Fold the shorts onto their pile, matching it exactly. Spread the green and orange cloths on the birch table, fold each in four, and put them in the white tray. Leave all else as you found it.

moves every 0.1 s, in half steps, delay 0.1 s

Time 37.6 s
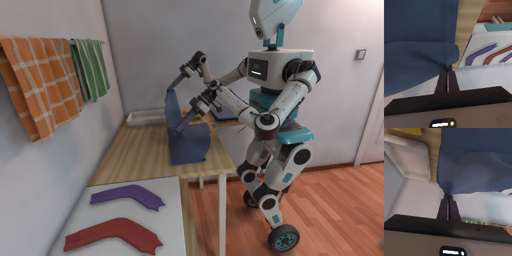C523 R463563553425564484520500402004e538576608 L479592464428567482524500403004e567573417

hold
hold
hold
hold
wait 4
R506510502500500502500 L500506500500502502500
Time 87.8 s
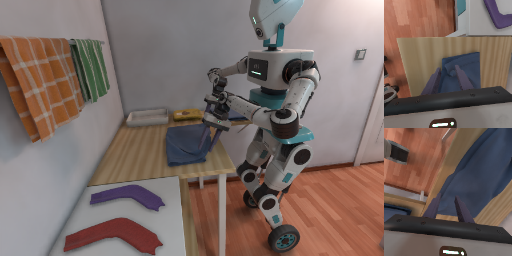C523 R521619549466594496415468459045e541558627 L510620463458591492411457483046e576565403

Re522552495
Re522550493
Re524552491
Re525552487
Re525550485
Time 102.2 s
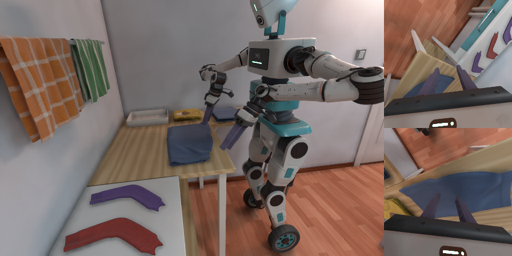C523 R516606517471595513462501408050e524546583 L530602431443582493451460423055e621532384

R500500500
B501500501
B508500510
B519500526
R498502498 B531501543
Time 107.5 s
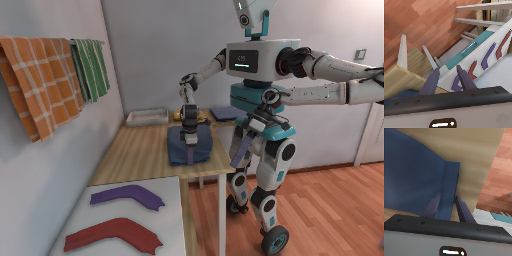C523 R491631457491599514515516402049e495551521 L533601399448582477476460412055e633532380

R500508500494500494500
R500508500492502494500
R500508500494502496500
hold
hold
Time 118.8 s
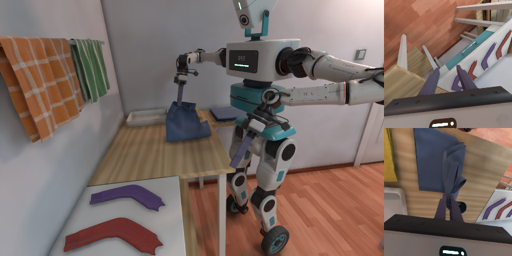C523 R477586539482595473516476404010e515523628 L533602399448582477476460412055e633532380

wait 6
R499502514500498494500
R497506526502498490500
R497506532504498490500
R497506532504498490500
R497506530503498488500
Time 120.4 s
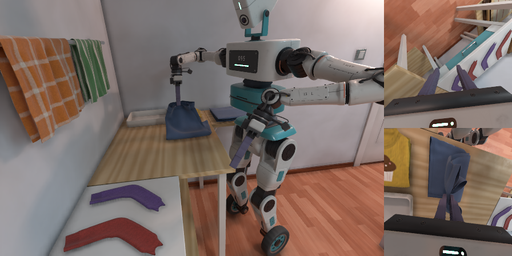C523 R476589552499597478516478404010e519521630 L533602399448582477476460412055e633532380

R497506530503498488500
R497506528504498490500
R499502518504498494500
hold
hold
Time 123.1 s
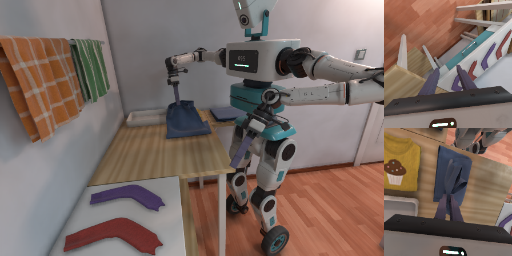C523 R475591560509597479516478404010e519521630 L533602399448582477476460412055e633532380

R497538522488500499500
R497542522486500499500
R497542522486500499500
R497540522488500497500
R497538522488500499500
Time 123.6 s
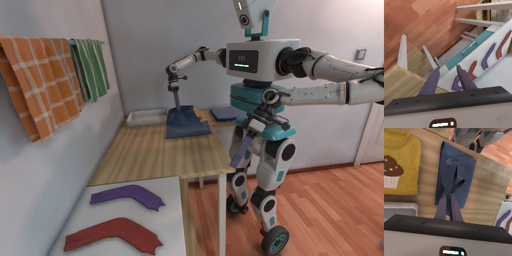C523 R474602566512594468516466407010e524519632 L533602399448582477476460412055e633532380

R497536518490500498500
R497528516492500498500
R498516510
hold
R500500500
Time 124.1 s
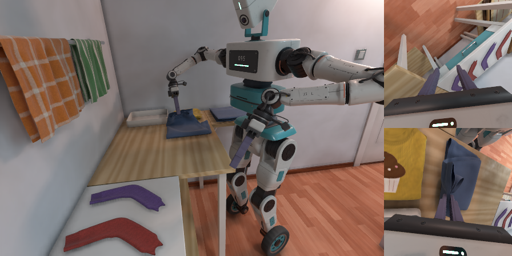C523 R474611571514590460515458411010e524519632 L533602399448582477476460412055e633532380

hold
hold
hold
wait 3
R500510504494500500500
R498520510490500498500
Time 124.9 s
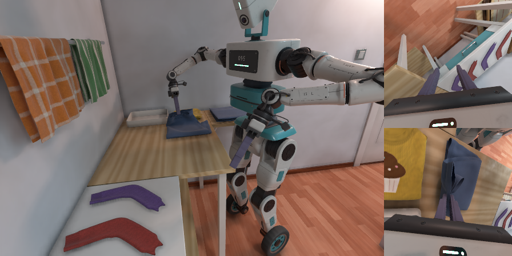C523 R473611571513590459515458411010e524519632 L533602399448582477476460412055e633532380

R497524516490500498500
R497528518488500499500
R497530518488500501500
R497532518488500501500
R497532518488500499500
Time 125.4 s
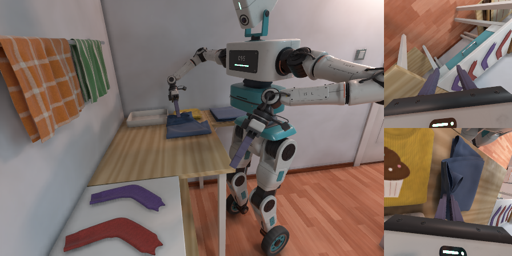C523 R473618575514585449515448416010e523520632 L533602399448582477476460412055e633532380

R497530518488502499500
R499526516488500499500
R499520512490500500500
R500512506
hold
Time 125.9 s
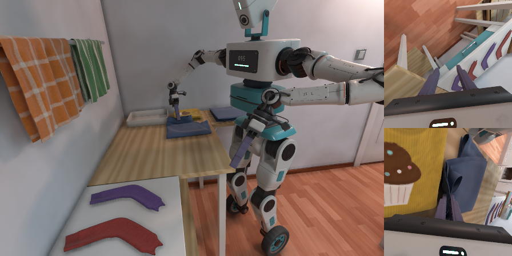C523 R472626579515579440514439422010e519524630 L533602399448582477476460412055e633532380

hold
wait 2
R500500500500500498500
hold
R500500500500500500510
R500498496
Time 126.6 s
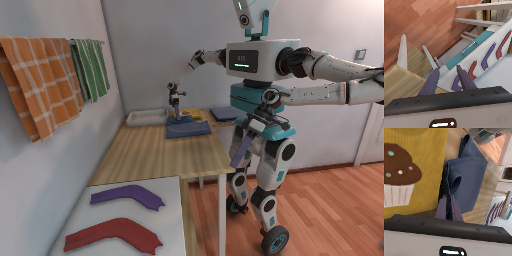C523 R472626580515579441514439422010e518524630 L533602399448582477476460412055e633532380

R502494492500500500520
R502492492
R500492494
R498484506
R495474518
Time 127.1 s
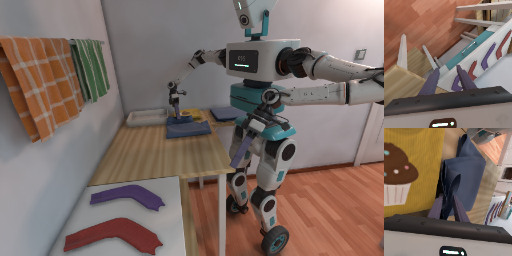C523 R472624578515579441514439422030e519523630 L533602399448582477476460412055e633532380

R495466520502500500500
R497460514508500500500
R498456510516498501500e529488515
R500454506524498503500e533488513
R500454504526500503500e524488509
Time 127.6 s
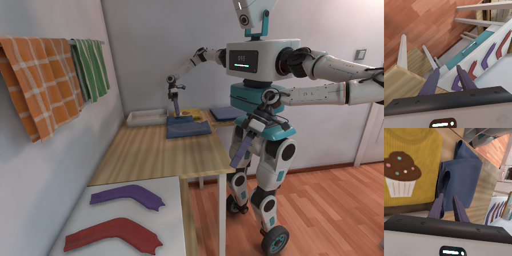C523 R471614582515583446514444418030e524520632 L533602399448582477476460412055e633532380

R500456504526500501500e518484505
R500458504522500501500e512488503
R500466502518500501500
R498480500510500502500
R500494500
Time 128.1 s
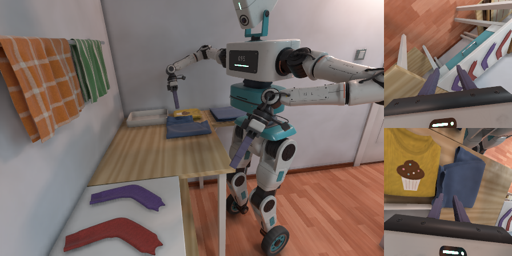C523 R471602583512593466515465408030e529517634 L533602399448582477476460412055e633532380

hold
hold
hold
hold
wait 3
R509504488504500500500 L486504511504494498500
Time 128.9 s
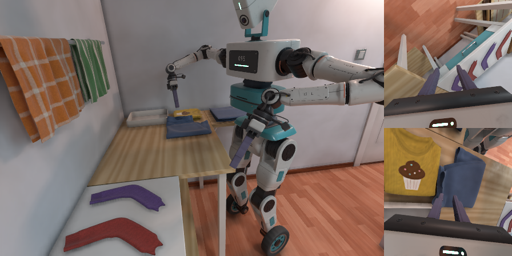C523 R471602583512594467516466407030e529517634 L533602399448582477476460412055e633532380

R521508475508500502503 L471506523510488496500
R523510469510502502500 L461508530512484495500
R524508467510502502504 L460510534512484493500
R528508465510500502500 L458510536514482493500
R530510463510500504500 L454510538514482493497
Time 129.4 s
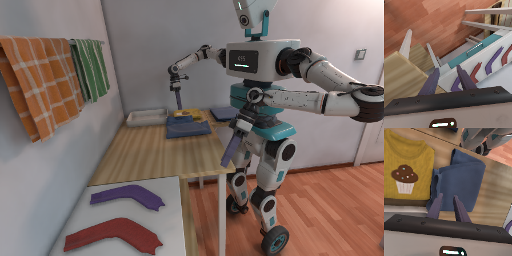C523 R477604576511596475515474405034e529516634 L524604406454586479485470406055e620543379

R532512458510502504500 L450512540516480493500
R532512456512502501503 L448512542516478493500
R534512456514502501500 L448512544516478493500
R536512456512500501500 L446512547518478493500
R538512454512500501500 L444512547518478493500e419520534
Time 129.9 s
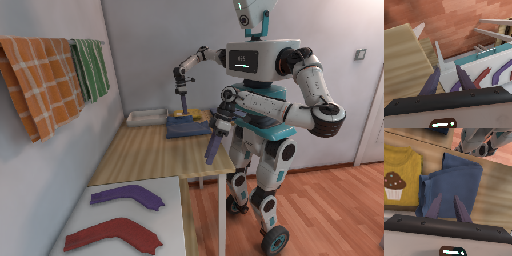C523 R487607564508599487515486402037e524518632 L509607418464592485504485401052e596555384

R538512452514502503503 L442512549518478493500
R536512454514502503500 L442512549518478493500
R536512454512502501500 L444512549518478493500
R536512454512502501500 L444510547518478493500
R536512454514502501503 L444510547518478493500
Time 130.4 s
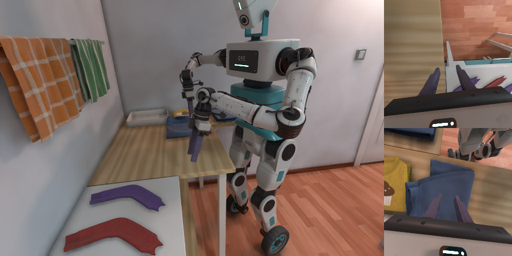C523 R497610551505600500513499401040e511528625 L494610432474597495525501403052e575561395

R536510454514500501500e437546437 L444510547516478493500
R534510456512500503500e443540433 L446510545516478493497
R532510458512502503500 L450510542516480495500
R532510460512502501503 L452508540516482495500
R528508465510500502500 L454508538514482495500
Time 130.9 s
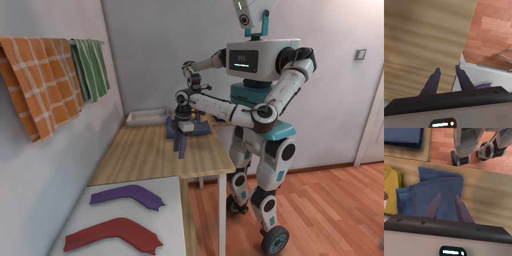C523 R507613539502599513512512401046e495541607 L479614444482598506545514412049e559562408

R526508467508500502500 L456508536512482495500
R525508469508502502500 L461506532512484497500
R523506473508502502500 L467504528510488498500
R513504483 L481502517
R504502496502500500503 L494500506502498500500
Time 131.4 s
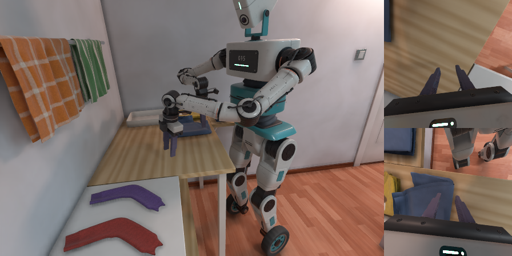C523 R513615531501598521511521403046e487550588 L468615453485598515558520421049e550559420

hold
hold
hold
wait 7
R500500498 L500500502 B499500498
R498500498 L498500504 B499500496
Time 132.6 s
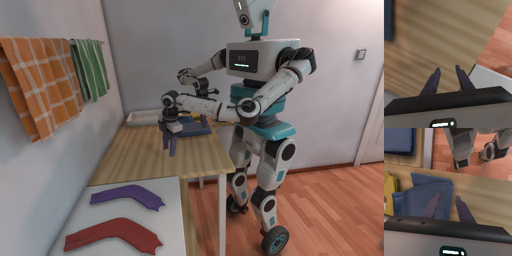C523 R513615531501598521511521403049e487551587 L468615453485598515558521421049e549559421

R498500496498498500500 L498498506 B499500495
R498500494 L496500506 B499500494
R498500494500498500500 L496500506500502500500 B499500492
R496500492 L498500506 B499500490
R496500490500496498500 L498500508500502500500 B499500489
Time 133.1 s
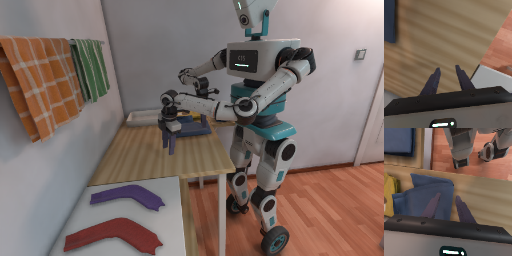C523 R514615532501598521510521403049e489551589 L467615457486598515556521420049e547559423

R495500488 L498500508 B499500487
R493500486500496500500 L496500506 B499500486
R493500484500494502500 L496500504500502500500 B498500485
R493500482500494500500 L498500504 B498500483
R491500482500494500500 L498498506 B498500482
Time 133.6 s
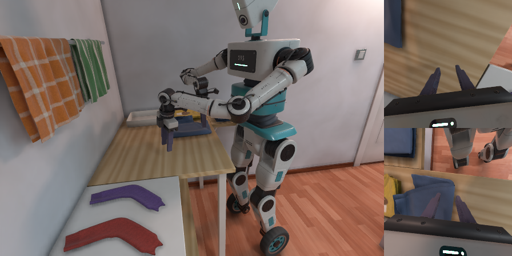C523 R514615533502598521509521403049e492551591 L464615466487598516550521416049e542559427

R491500480500494500500 L498500506 B498500481
R491500478500492500500 L498500504500502502500 B497500480
R491500476500492500500 L500500504 B497500479
R491500476500492500500 L500500504 B497500479
R489500476500492500500e487492477 B498500478
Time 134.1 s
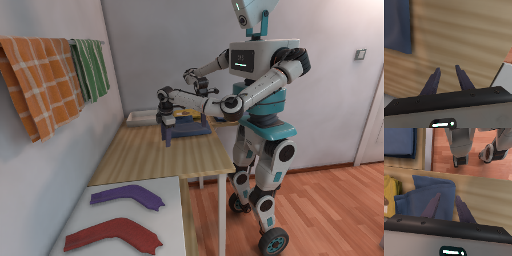C523 R514615534502598521508521403049e498552593 L462615478487598517543521412049e537559433

R489500474500492500500e487494477 L498500502 B498500477
R491500472498492500500 L498500502 B497500477
R489500472498492500500 L500500502500502500500 B497500477
R489498472500490502500 L500498502 B497500476
R489500472500490502500 B497500476
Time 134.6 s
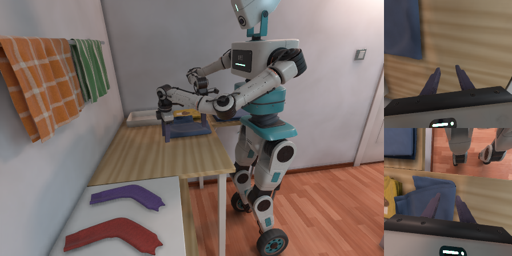C523 R514615534503598521507521402049e503552595 L460615491489598519534521408049e531559439

R489500472500490500500 B497500476
R489500470500490500500 B498500476
R489500470500492500500 B498500477
R489500472500492500500 B497500478
R489500472500490500500 L500500498 B497501478
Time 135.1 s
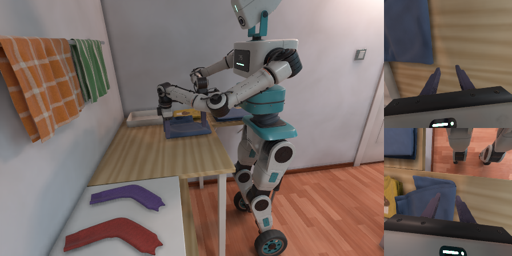C523 R514615534502598521507521403049e509552595 L460615504491598519525521406049e526558446

R489500472498490500500 B497501478
R489500474498492500500 B498500479
R489500476500492500500 L500500498500498500500 B498499480
R491500476500492500500 L500500498 B498500481
R491500476500492502500 L500500496 B498500482
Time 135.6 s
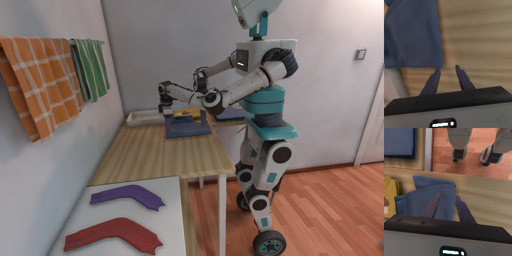C523 R514615534502598521507521403049e515552595 L461615516493598520518521404049e522559452

R491500474500492502500 L502500494 B498500483
R491500478500492500500 B498500484
R493500480500494500500 L500500496500498500500 B498500485
R493500480498494500500 L500500494 B498500487
R493500482498494500500 L500500492 B499500489
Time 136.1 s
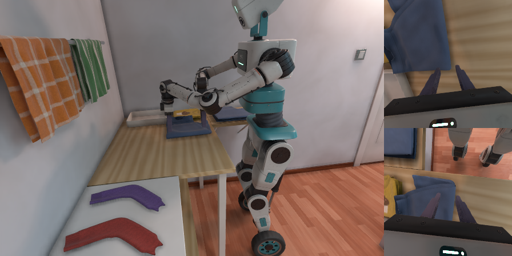C523 R514615533502598521508521403049e519551594 L463615524494598520512521403049e519559456

R493500484500494500500 L500500492 B499500490
R495500486500494500500 L498502494500498500500 B499500491
R495500488 L500500494 B499500493
R495500488500498500500 L500500494 B499500495
R498500490500496500500 L500500492500498500500 B499500496
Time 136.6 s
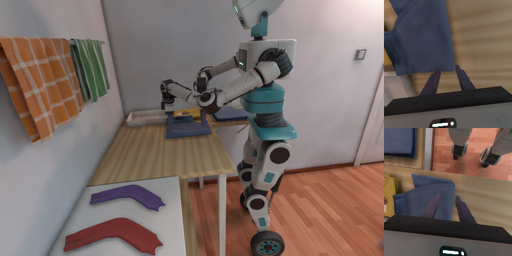C523 R514615533502598521509521403049e522551593 L464615527494598520510521403049e518559458

R500500494 L500500492
R500500496 L500500494e496494492
R498500496 L500500494500498500500
R498500496500498500500
L500500498
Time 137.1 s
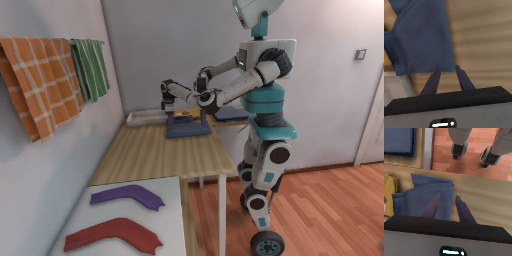C523 R514615531502598521510521403049e522551592 L464615526494598520511521403049e517559456

hold
hold
R498520504498500502500e500496506 L498520504500500498500
R494540506e501494512 L498540506498502496500
R494544508498500502500e503500512 L498546506
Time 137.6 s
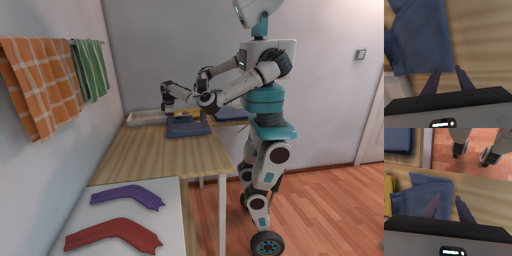C523 R513618531501598521511520403049e522551592 L464618526495598520511520403049e518559457

R494540506496500502500 L498540506498500498500
R496534504496500504500 L498532504498500496500
R498526502496500504497 L500526502
R498520502498500502497 L500520502
R500516500500500500497 L500516500498500500500
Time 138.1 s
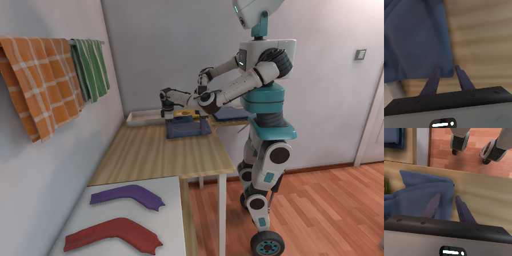C523 R512628533498598518510518402049e523553595 L463628527498598518511518402049e519561462

R500514500 L498514500
R500512500 L498512500
R500508500 L500508500
R500504500 L500504500
L500504500
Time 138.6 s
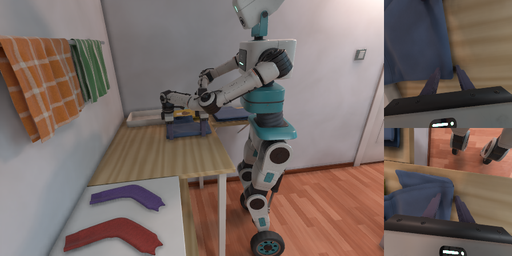C523 R512631533498598518511518402046e524554594 L463631527498598518511518402049e519561464

R500502500
hold
hold
R500500502500500500495 L500500502502500500492
R500500506502500500489 L498500506502500500486
R498502508504500500500 L498502506504500500500
